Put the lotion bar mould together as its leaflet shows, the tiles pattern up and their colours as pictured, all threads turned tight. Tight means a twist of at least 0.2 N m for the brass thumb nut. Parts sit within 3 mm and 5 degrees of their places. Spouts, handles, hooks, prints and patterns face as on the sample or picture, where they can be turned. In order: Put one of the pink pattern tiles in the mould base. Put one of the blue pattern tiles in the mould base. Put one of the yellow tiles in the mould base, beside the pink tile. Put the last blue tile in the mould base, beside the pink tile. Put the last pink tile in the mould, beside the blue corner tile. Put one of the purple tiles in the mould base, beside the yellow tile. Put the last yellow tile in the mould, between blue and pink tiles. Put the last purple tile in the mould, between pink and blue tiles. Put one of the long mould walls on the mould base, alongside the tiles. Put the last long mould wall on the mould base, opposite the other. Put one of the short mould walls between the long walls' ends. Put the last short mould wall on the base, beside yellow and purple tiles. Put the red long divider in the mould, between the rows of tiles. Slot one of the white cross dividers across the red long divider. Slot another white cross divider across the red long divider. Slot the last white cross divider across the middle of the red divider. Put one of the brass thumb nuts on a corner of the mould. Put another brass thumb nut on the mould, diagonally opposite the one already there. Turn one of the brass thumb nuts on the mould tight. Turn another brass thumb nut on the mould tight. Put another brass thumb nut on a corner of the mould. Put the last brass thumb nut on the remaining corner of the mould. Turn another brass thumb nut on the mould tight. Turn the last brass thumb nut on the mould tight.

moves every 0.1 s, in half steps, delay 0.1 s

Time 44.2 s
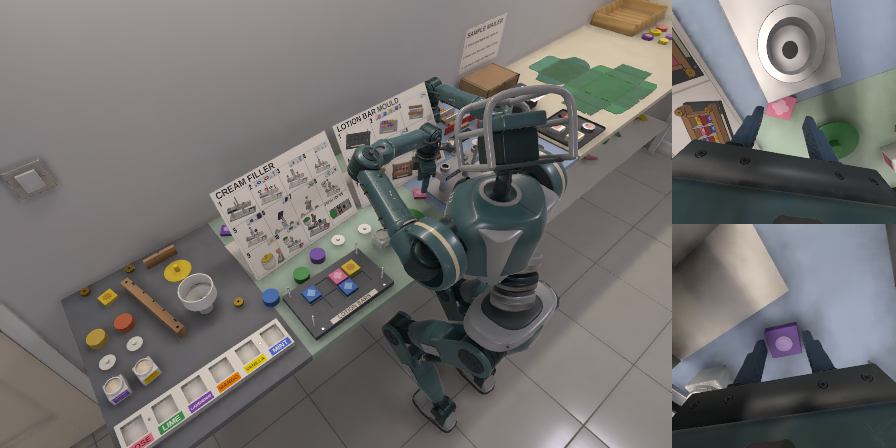C547 R578760616499600501466499594046e623702555 L561750526499600501508501400055e508681474

R500500500500500500491
hold
hold
R500500500500500500491
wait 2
R500490500 L500500500501502494500
R502478500 L500500502501502485500
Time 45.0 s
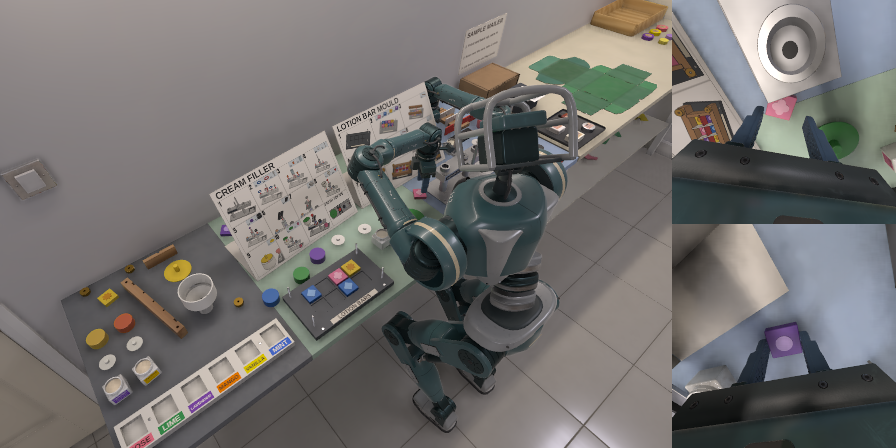C547 R578760616499600501466499594043e623702555 L561750526500600501507501400055e507682474

R510460500 L501500504500504475500
R521448501 L503502505501506469500
R538442504498500500500 L503500505502506465500
R555448506 L501500504500506465500
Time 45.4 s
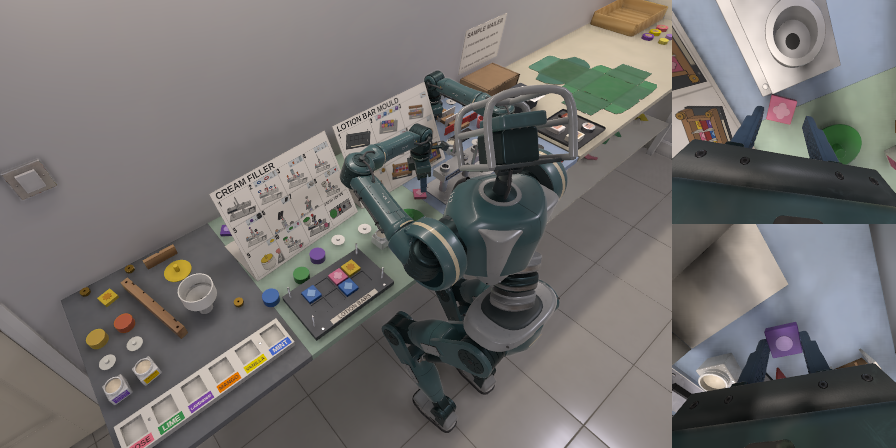C547 R581750616499600501466499594043e627697556 L561750527519598501504501400055e499689470

R572464508 L501498504500504473500
R583478512 L503498503500502484500
R585488511 L502500502500502492500
R580490508
